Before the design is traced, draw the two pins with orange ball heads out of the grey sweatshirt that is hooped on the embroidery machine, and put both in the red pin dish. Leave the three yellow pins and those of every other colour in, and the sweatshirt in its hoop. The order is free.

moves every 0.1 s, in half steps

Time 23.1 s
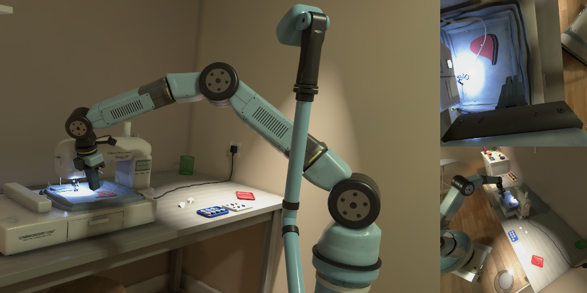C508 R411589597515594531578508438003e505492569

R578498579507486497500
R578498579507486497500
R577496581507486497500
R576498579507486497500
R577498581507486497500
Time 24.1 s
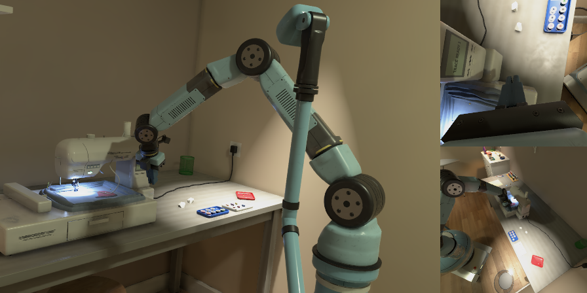C508 R453590640510589545592509462003e531472583

R576500579507486497500
R576502579507486497500
R576502579507486497500
R578504579507484497500
R578506579507484497500
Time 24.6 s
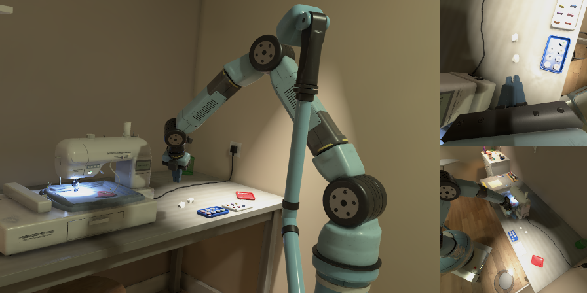C508 R473591662505586551597509476003e542467589

R576506579507486497500
R574504578507486497500
R578506579507486497500
R576508579507486497500
R576510579507486497500
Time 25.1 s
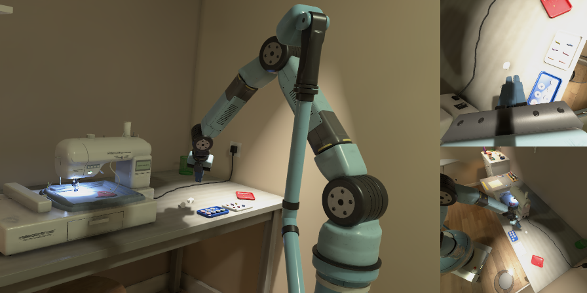C508 R494594683500583556599507490003e551466595

R576510579507486497500
R578510579507486497500
R576510577507486497500
R574510576509486498500
R574510576509486498500
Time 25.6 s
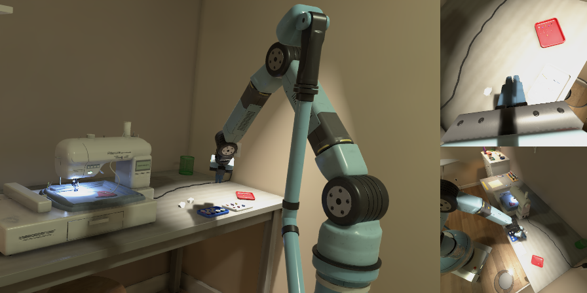C508 R514597704494579561600505503003e556469603

R571510574507486497500
R569510571504486499500
R566510568504488499500e552522553
R567508571507488497500e583522564
R569510573509486498500e602526570
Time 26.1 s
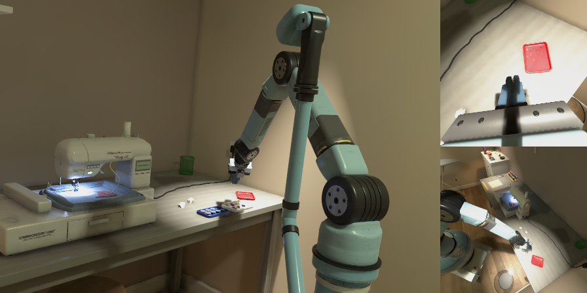C508 R533601723489576564599502515003e566475615

R570512575509486498500e610532569
R564516566506488499500e600536561
R552522553504492499500e579538551
R534526535
R519528518500498500500
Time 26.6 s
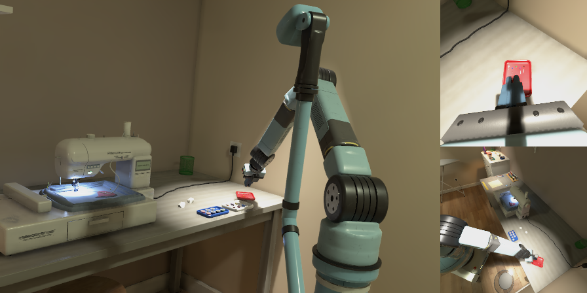C508 R548608739484573566597500524003e587484630

R507520506500498500500
hold
hold
hold
R501512506
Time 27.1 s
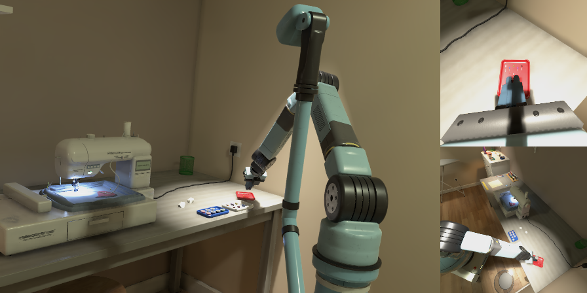C508 R549611740484574566597500525003e590486632

R503528513
R503534515
R502528509502500502500
R499522504
R502516502
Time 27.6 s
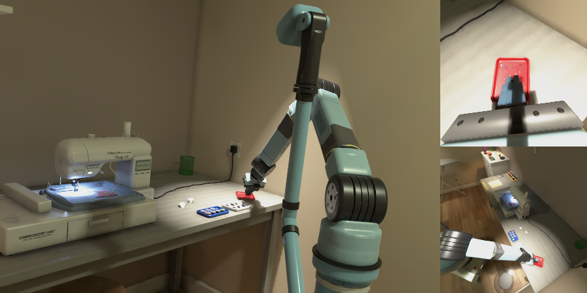C508 R550619743483573566597500525003e594494637

R498506500
R500502498500500500511
R500500498
hold
hold
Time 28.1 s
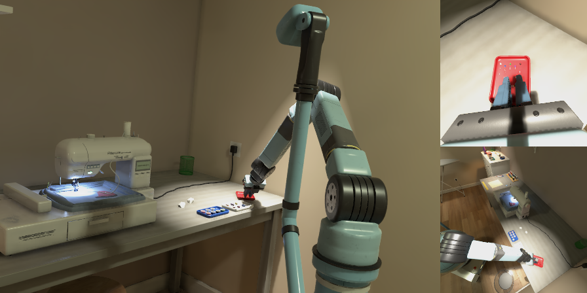C508 R550620743483573566597500525014e595495638

hold
hold
R501478494
R504458489500500500540
R506440479500500500540
R506436471500500500540
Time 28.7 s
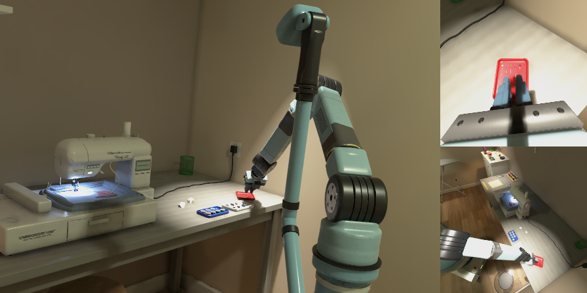C508 R550614741483573566597500525018e594489634

R507430465500500500540
R510434463500500500539
R509444465
R508458473
R503476484
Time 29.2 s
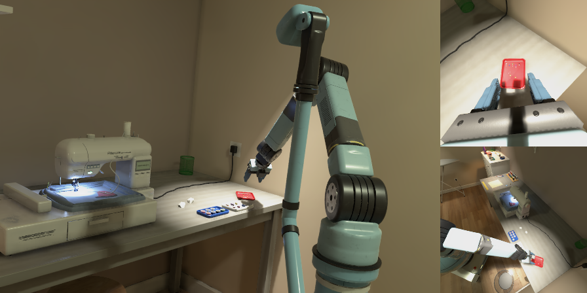C508 R553598733483573566597500525063e595476623

hold
hold
R500496500
hold
hold
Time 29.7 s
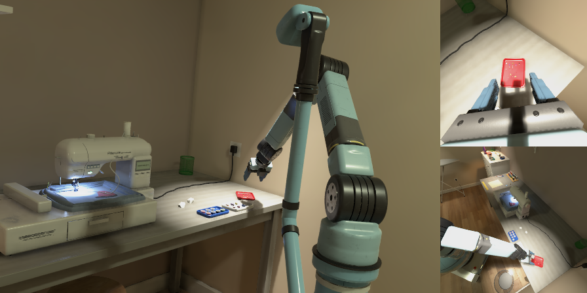C508 R553598732483573566597500525066e594475622

hold
hold
hold
hold
hold
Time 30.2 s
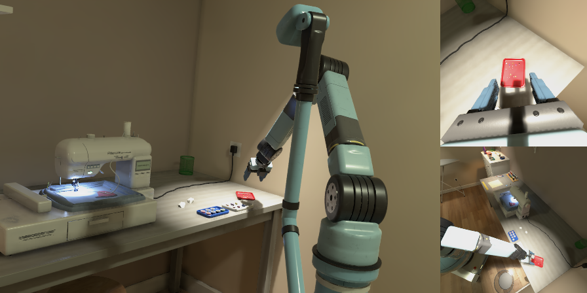C508 R553598732483573566597500525066e594475622

done
